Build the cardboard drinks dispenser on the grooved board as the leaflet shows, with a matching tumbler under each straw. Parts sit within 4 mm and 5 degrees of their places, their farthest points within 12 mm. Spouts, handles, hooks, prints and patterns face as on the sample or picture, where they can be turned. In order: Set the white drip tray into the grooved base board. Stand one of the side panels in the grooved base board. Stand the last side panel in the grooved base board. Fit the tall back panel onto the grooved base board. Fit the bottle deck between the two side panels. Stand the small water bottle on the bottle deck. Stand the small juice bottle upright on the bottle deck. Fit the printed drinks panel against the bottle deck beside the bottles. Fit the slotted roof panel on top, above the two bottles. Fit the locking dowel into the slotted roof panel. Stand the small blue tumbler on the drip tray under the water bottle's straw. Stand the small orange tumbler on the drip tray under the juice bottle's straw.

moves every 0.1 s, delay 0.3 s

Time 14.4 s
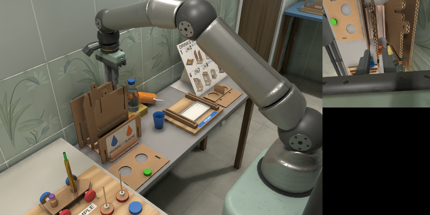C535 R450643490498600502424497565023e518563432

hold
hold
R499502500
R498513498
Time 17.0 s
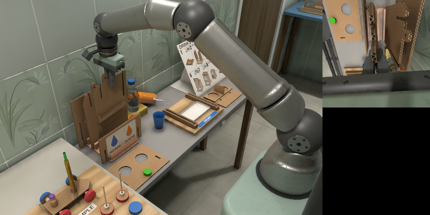C535 R450643489497600502417497556005e517564430

R521482503500485500500
R529491504500484500500
R534496504500483499500
R536499503500482499500
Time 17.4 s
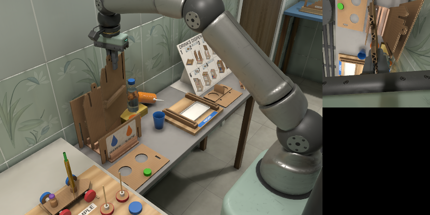C535 R454627491498600501406498535005e522558431

R537501504500482499500
R537502506500483500500
R535505510499483500500
R534508515500482499500
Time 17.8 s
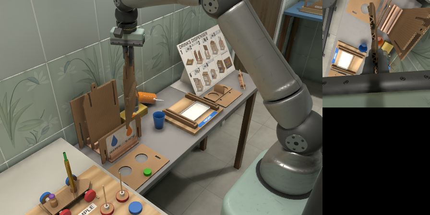C535 R467626492498600501401498512005e532549430

R531513521500482499500
R529516525500482499500
R529518528500482499500
R528518528500482500500
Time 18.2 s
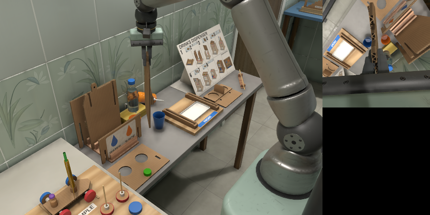C535 R484628498499600501402499482005e541544431

R529517528500483500500
R529517527500483499500
R529518527501482499500
R528517527501482500500
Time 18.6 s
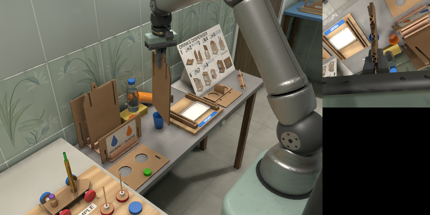C535 R497636510499600500410499456005e545546439

R527516526500483500500
R524515524500485500500
R518511517500489499500
R511506510501493500500
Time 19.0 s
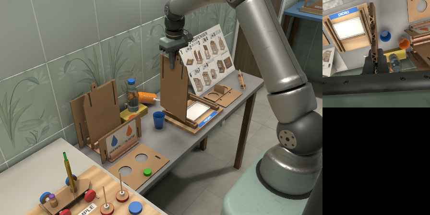C535 R510644522500600500425500434005e549550447

R505503504
R502501501500500500500
hold
hold
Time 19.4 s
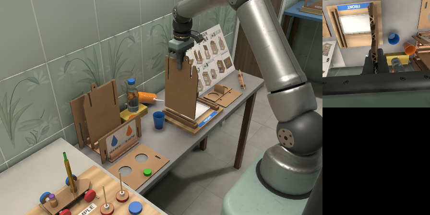C535 R516648528500600500436500424005e552553453

R499507500
R499514501
R499515501
R500512500
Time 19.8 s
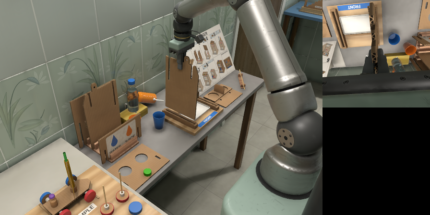C535 R517648528500600500436500423005e553553453

R500512499
R500513500
R500518500
R500523500
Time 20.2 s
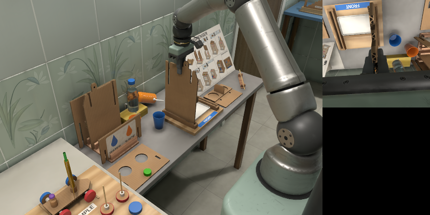C535 R516654529500600500436500424005e552555455

R500525499
R499524499500500500500
R499519500
R500516500
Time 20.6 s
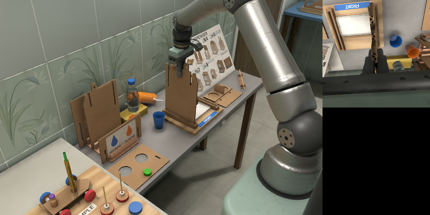C535 R516657529500600500436500424005e551557456

hold
hold
R500512499
R500507499
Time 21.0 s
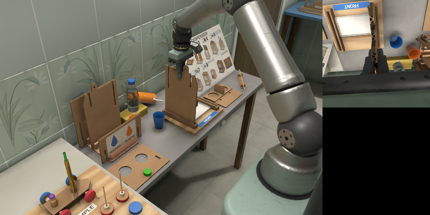C535 R516659529500600500436500424005e550558457

R500503499
R500500500500500500519
R500499500
hold
hold
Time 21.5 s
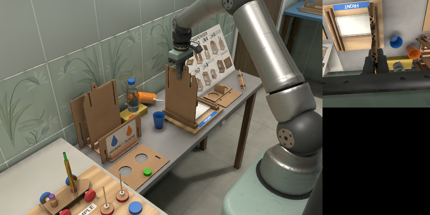C535 R516659529500600500436500424005e551557456

hold
hold
R500486500
R499473500500501500500
R494473500500503500500
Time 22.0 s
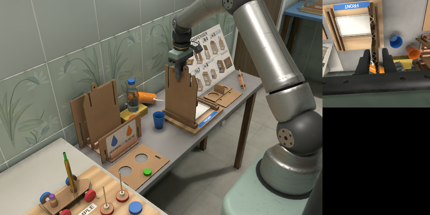C535 R516659529500600500436500424024e551557456

R487481500500507500500
R479489497500511500500
R473494493500514500503
R470497490500517500500
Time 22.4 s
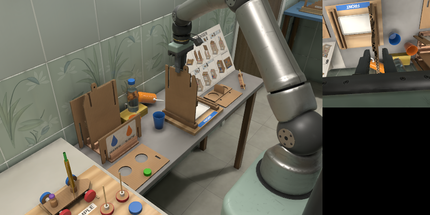C535 R515650528500600500434500425024e551555454

R469498488500518500504
R469498487500518501500
R468498487500518501506
R469498486500518500500
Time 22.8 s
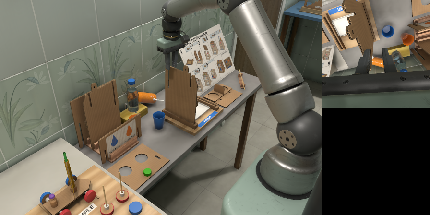C535 R506647527500600500422500437024e545556452

R469499486500518500500
R469499486500518501500
R468499486500518501503
R468499486500518500500
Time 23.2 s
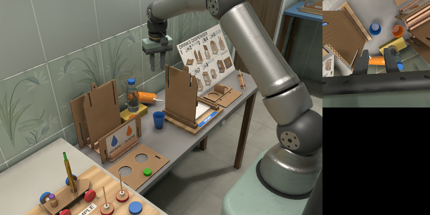C535 R491645520500600500406500465030e538557448

R468499486500518500500
R469499486500518501500
R469499485500518501503
R469499486500518500500
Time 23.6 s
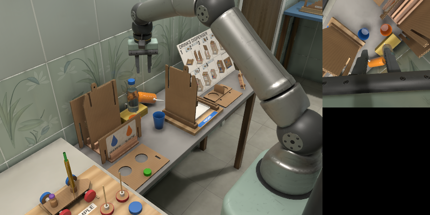C535 R477645514500600500400500492033e530561445

R469499486500518500500
R469498486500518501500
R469499486500518501504
R468499486500518501500
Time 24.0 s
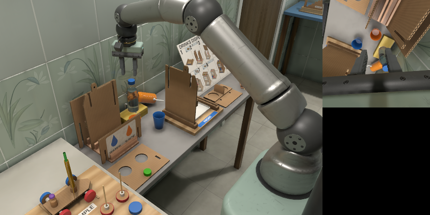C535 R463644507499600501402499519036e523565442

R469499486500518500500
R473499488500516500500
R478500490500513500500
R485500493500509501500
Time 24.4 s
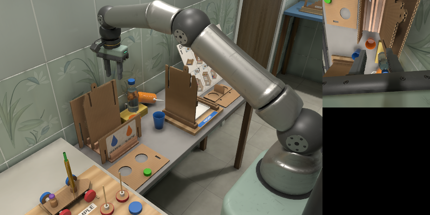C535 R449644501499600501411498545040e515572439

R491499496500506501500
R496499499
hold
hold
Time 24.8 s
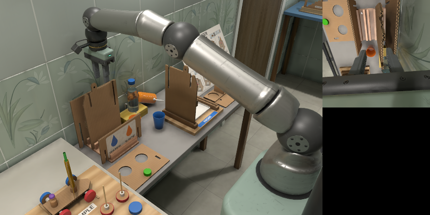C535 R439643497499600501422498562040e510580438

hold
R500500500
R500502500
R500512500
R499523500
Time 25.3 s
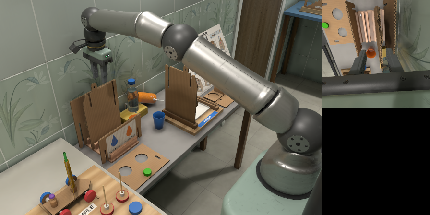C535 R438643496499600501423498564040e509581439

R499529501
R500530501
R500527500
R499522500
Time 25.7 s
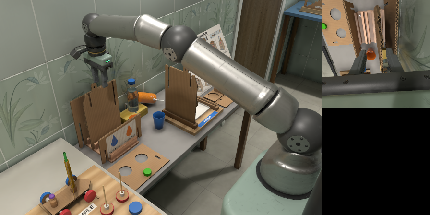C535 R438650496499600501423498564040e509582438

R499513500
R500504500
R500500500
R500500500500500500460
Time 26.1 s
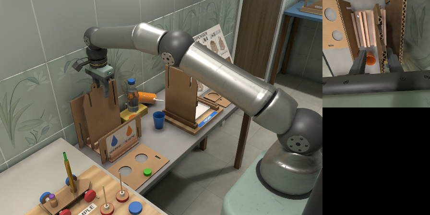C535 R438661497499600501423498564040e507586439

hold
hold
hold
hold
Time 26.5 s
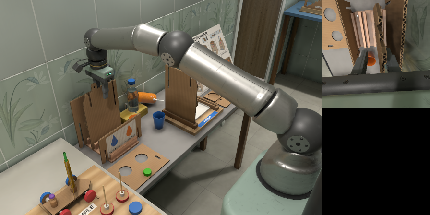C535 R438661497499600501423498564034e507586439

hold
R500492500
R500485500
R501481500
R501480500
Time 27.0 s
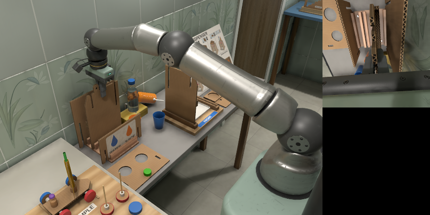C535 R438661496499600501423498564005e507586439

R505477502500499500500
R511473504500497500500
R522467507500494500500
R531463510500491499500
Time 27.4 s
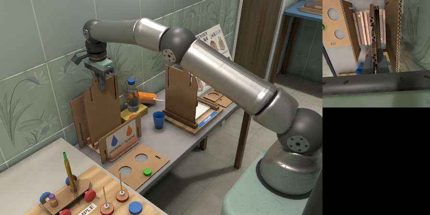C535 R438654496499600501423498564005e508584439

R535459512500490499500
R534459512500490500500
R534459512500490500500
R535459511500490499500
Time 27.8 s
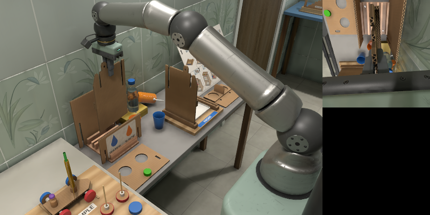C535 R449637500499600501417498556005e514573438

R535460512499490499500
R535460512499490499500
R535460512500490500500
R534459512501491500500
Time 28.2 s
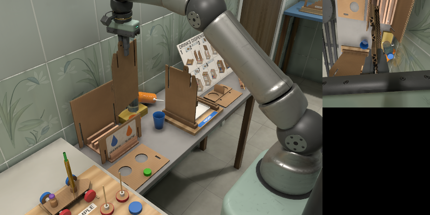C535 R464619505499600501409498542005e525560438

R535459512500491500500
R535460512500490499500
R536463514500489499500
R538466516500488500500
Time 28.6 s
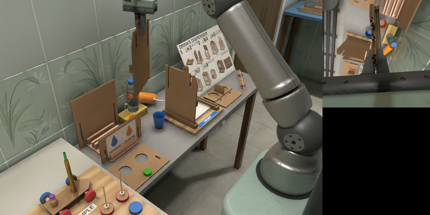C535 R479601511498600501404498528005e534553439

R542474520500485500500
R545482524500483499500
R545490527500483499500
R545498529500482500500
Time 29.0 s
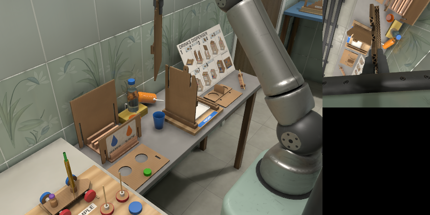C535 R494587516499600501401499514005e542550442

R544504529500481500500
R542509529500481499500
R537519529500482499500
R531531527500484499500
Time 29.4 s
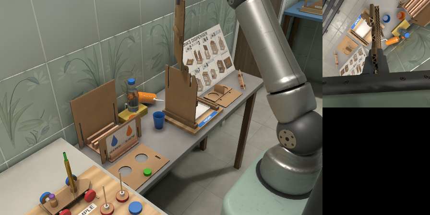C535 R516582529499600500401499483005e550551450

R523540524500486500500
R516546521500487500500
R513549520501488500500
R513550519501489500500
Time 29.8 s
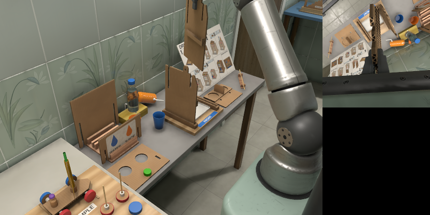C535 R531592542500600500409500459005e557555457

R513549519500489500500
R513549520500489500500
R512550519500489499500
R512549519501490499500
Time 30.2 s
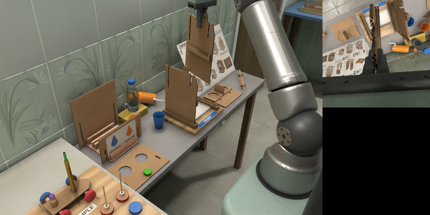C535 R536611549500600500417500444005e560559462

R512546518501490500500
R512542517500491500500
R508531512500493500500
R504520508500495500500
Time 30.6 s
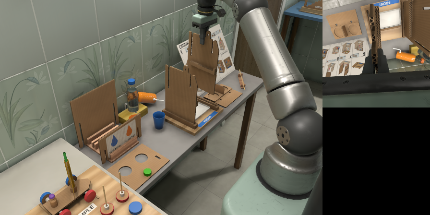C535 R542633558500600500427500431005e561568470

R502508503
hold
hold
hold
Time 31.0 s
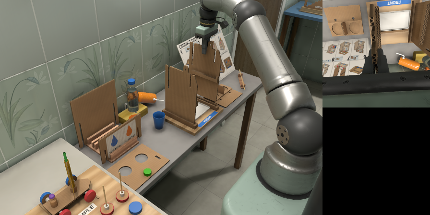C535 R546647563500600500435500424005e563577476

R501507499
R502514499
R502514499
R501512500
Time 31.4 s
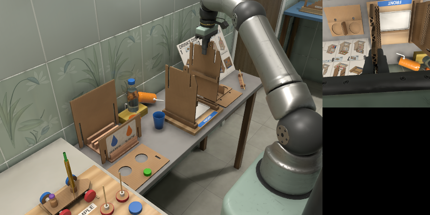C535 R546648564500600500436500423005e563577476

R500511500
R500512500
R499517500
R500523500
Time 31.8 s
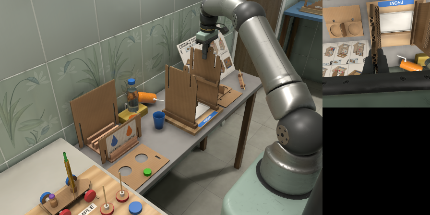C535 R546654563500600500436500423005e563578476

R500526500
R500525500
R500521500
hold
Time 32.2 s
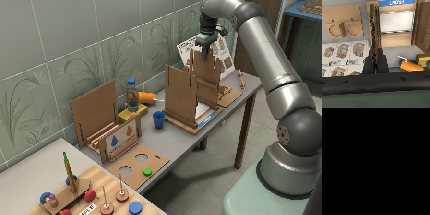C535 R546657563500600500436500423005e563579477

hold
R500511499
R500507499
R500502499
R500499499500500500519
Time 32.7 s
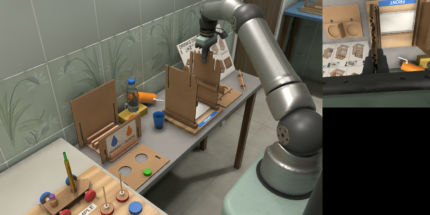C535 R546659563500600500436500423005e563580477

R500498499
hold
hold
hold
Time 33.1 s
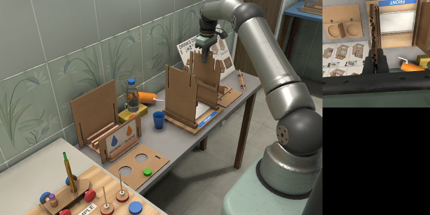C535 R546659563501600500436501423020e563579477

hold
R500485501
R499471501500501500500
R492468503500504501500
R484475506499507501500
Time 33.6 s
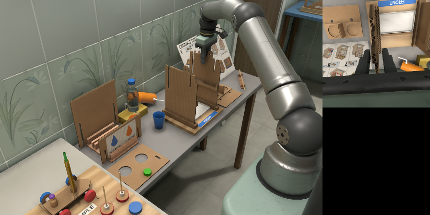C535 R546658563500600500436500423024e563579477

R478484504499509501500
R473489499500511501500
R464493490500514501500
R455498483500516502500
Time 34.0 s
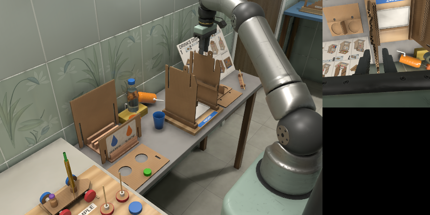C535 R543646565500600500431500427024e562579477

R451500477500517502500
R452502474500518502500
R453504473500517502500
R453505472500517502500
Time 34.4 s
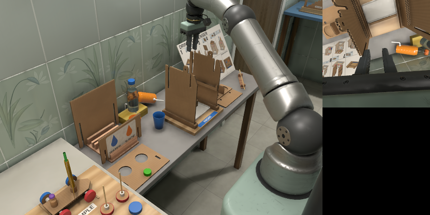C535 R527643561498600500418498443024e555579474

R453505472500517502500e474492480
R453505472500517502500e474494481
R453504472500517502500
R453504473499517502500
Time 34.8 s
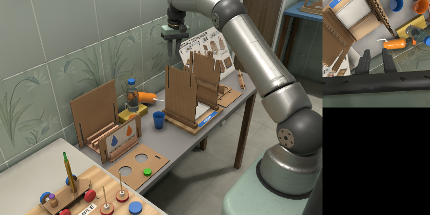C535 R506644549495600501406496466024e545573466

R453505473499518502500
R453505472500518502503
R454505471500518502500
R454505472500518502500
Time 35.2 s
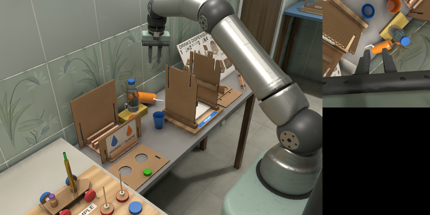C535 R488646538493600502401493488024e534571458

R453505473500518502500
R453504472500518503500
R453504472500519502500
R454504472500519502504
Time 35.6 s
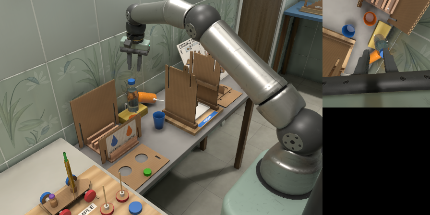C535 R465649524491599505402490519027e524573450

R455505472500518502500
R457504474500517502500
R466504480500513502500
R479503487500509502500
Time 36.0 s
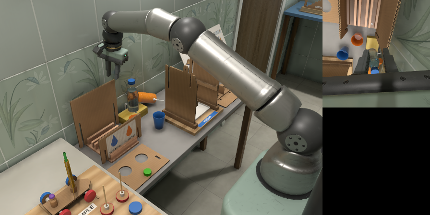C535 R445650512490599507412487546029e514580444

R490501494
hold
R500500500500500500500
hold
